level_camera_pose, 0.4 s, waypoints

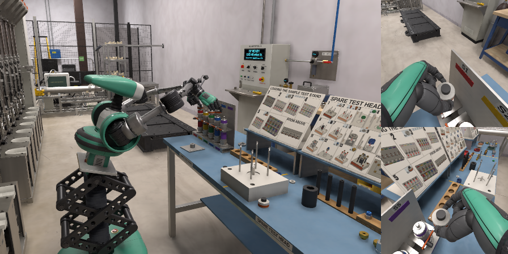R 164 337 1726, 48 81 33, 56 0 -83, 24, tips 15 19 124, 15 72 125, 6 45 63, -10 43 56, -22 42 51. L 71 378 2095, 56 82 12, 23 -1 -97, 27, tips 12 -17 124, 14 -73 125, 6 -45 62, -11 -43 56, -22 -42 51. Base. Camera 1407, 0 25 97, 100 0 0
R541584681548581533556500417024t500500500i500500500m500500500r500500500l500500500 L518595774556582512523499403027t500500500i500500500m500500500r500500500l500500500 B500500500

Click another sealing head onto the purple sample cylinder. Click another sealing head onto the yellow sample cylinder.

R535584688548581532555500417009t501517497i502483496 L515589772556582512523499403040t502510500i501487500m500501506r500500503l500500503
